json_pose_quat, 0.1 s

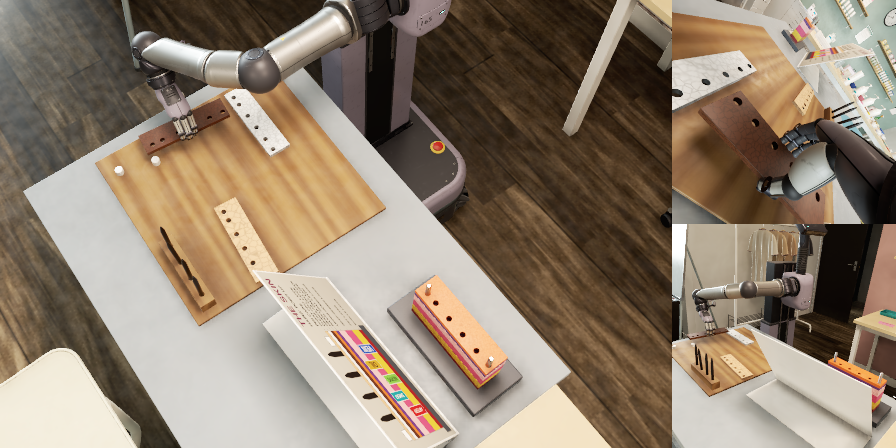R -52 -577 58, 1 -1 -100, 99 -10 1, 49, tips 13 9 104, 18 70 105, 3 71 105, -10 71 102. Base. Camera 1001 -854 1576, -38 24 -90, 58 82 -2
{"arm": {"position": [-0.052, -0.577, 0.058], "rotation": [0.006, 0.743, 0.669, -0.002], "gripper": 0.049, "thumb": [0.013, 0.009, 0.104], "index": [0.018, 0.070, 0.105], "middle": [0.003, 0.071, 0.105], "ring": [-0.010, 0.071, 0.102]}, "base": [0.000, 0.000, 0.000]}

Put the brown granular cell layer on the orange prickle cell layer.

{"arm": {"position": [0.007, -0.561, 0.076], "rotation": [0.002, 0.792, 0.610, -0.001], "gripper": 0.035, "thumb": [0.014, 0.035, 0.099], "index": [0.018, 0.055, 0.104], "middle": [0.003, 0.063, 0.104], "ring": [-0.010, 0.067, 0.102]}}
